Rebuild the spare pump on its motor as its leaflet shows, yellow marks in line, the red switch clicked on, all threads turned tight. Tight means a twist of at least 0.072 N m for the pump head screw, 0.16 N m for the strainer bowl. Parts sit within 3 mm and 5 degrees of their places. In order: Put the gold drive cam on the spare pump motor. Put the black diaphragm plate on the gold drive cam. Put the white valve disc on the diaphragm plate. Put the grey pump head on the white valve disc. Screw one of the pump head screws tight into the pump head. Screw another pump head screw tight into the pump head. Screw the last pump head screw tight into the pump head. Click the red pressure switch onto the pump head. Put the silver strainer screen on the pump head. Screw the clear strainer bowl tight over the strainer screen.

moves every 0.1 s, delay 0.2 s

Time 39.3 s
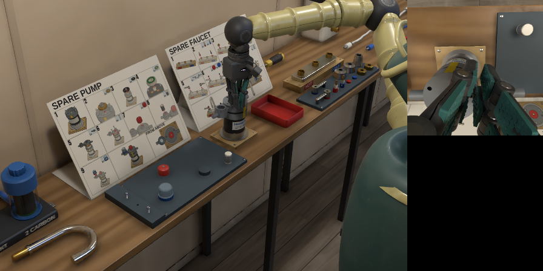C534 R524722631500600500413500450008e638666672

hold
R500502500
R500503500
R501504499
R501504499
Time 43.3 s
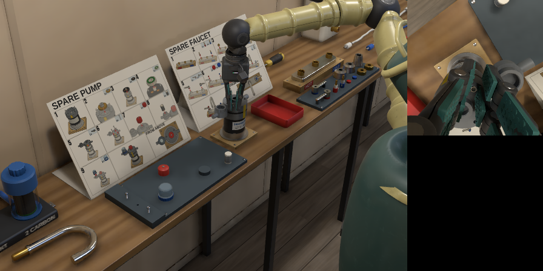C534 R522724633500600500400500504013e637664670

R503499487
R508499495
R508500506e510508505
R504500514
R497501511
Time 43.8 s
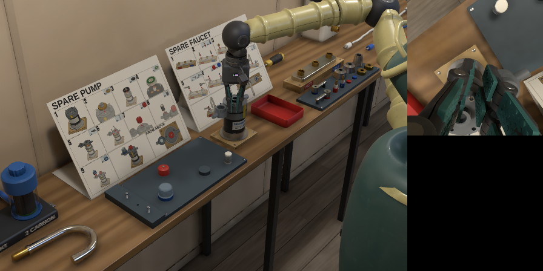C534 R522724629500600500400500504013e636662669

R492500503
R491499493
R496500486
R503499487
R508500495
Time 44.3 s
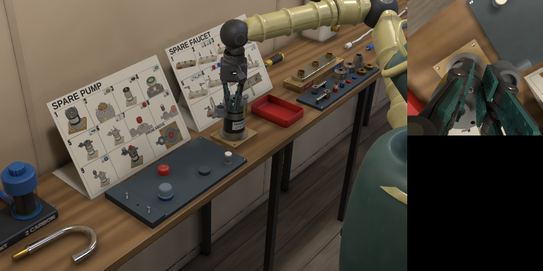C534 R521724632500600500400500504014e635663670

R508500506
R504500513
R497501511e499505502
R492501504
R491500493
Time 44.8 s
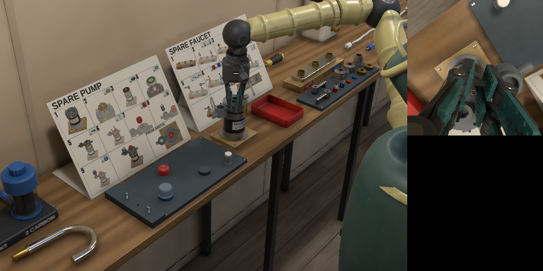C534 R522724632500600500400500503013e637663670

R496499485
R503499487
R508499495
R508500506
R504500513
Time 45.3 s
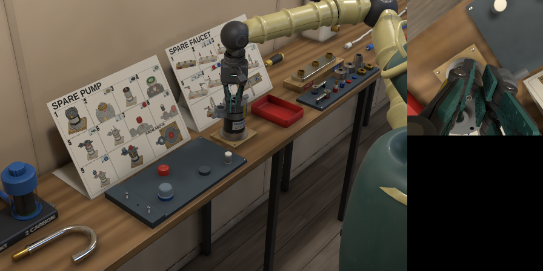C534 R522724629500600500400500504013e635662669

R497500511
R492500504
R491500493e489497498
R496500485e492498499
R503501487
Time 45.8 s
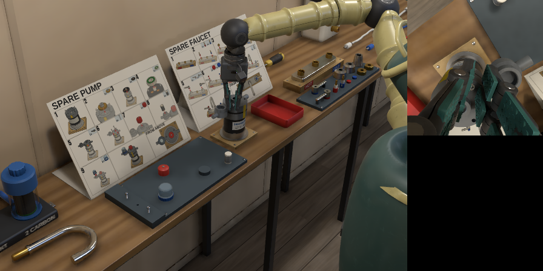C534 R521724633500600500400500504014e636663670

R508501495
R508500506
R504500514
R497500512
R492500504
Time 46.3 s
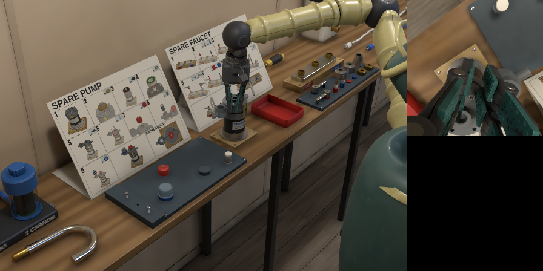C534 R522724629500600500400500503014e637663670

R492500494
R496500486
R502500487
R508500494
R508500505e510508504
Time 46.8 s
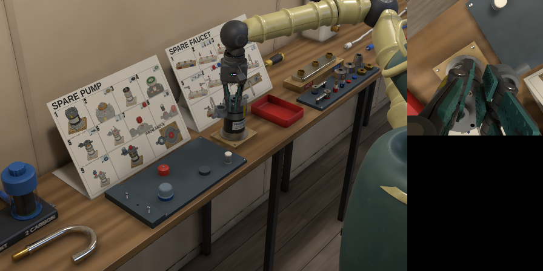C534 R521724630500600500400500504013e635662669

R504500513
R497500511
R492500504
R492500493
R496500486
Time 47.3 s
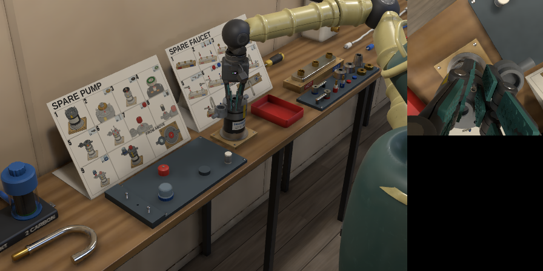C534 R522724633500600500400500504013e637664670

R502500488
R508501495
R509500506
R504500513
R497501511
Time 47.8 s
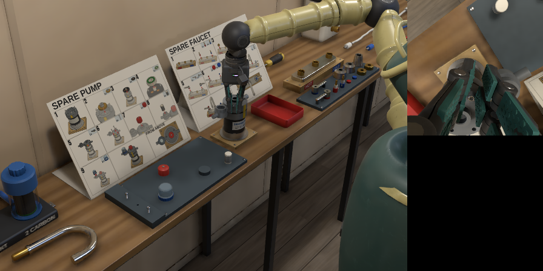C534 R522724629500600500400500504014e636662669

R492500504e490501500
R491500493
R496500486
R503500487
R508501494
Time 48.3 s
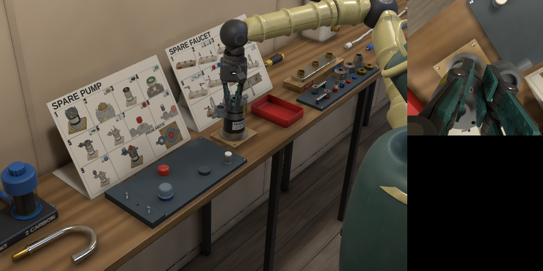C534 R521724631501600500400501504014e635663670

R508500506
R504500514
R497501511
R492501503
R491500493
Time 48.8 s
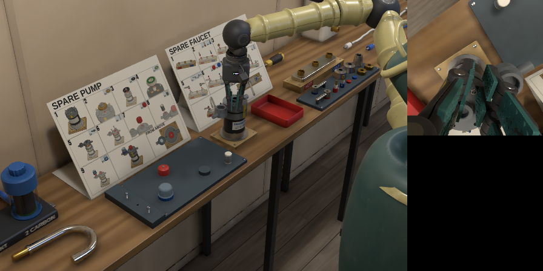C534 R522724632499600500400499503013e637663670

R495500486
R496501488e495499499
Re498503501
R496500498
hold
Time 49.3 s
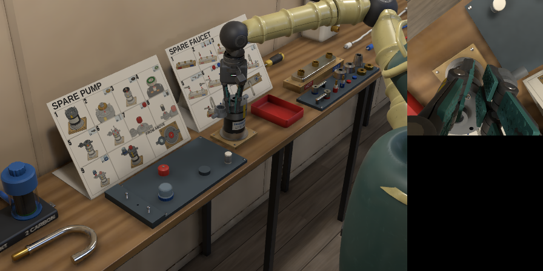C534 R521724629501600500400501504014e634662669

R498500499
R503500499
R509500500
R509500506
R504500513
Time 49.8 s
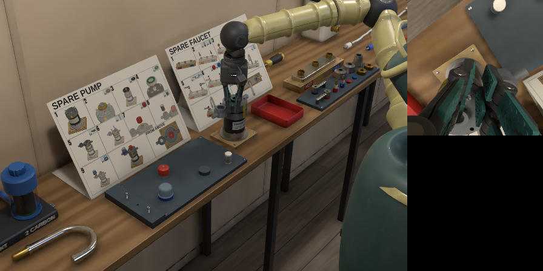C534 R522724629500600500400500504013e635662669

R497501511
R492501504
R492500494
R496500486
R502501487
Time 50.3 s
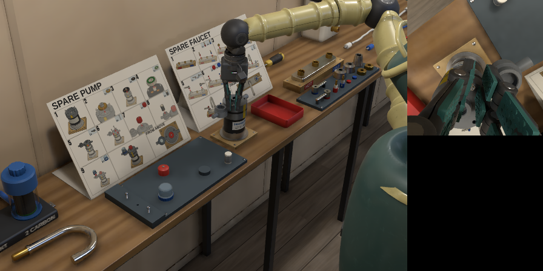C534 R521724633500600500400500504014e636663670

R508501494e508505503
R509500506e510508505
R504501514e507507504
R497501511
R491501504
